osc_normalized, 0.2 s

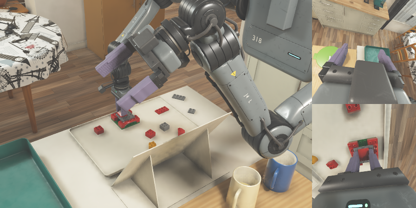R 279 -569 69, 0 0 -100, 0 -100 0, 30. L 659 52 639, 79 -20 -58, -12 -98 17, 94. Base. Camera 939 553 984, -50 -66 -56, -81 59 3

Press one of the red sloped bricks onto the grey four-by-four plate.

[0.004, 0.001, -0.003, 0.000, 0.000, 0.000, 1.00, 0.000, 0.000, 0.000, 0.000, 0.000, 0.000, -1.00, 0.000, 0.000, 0.000]
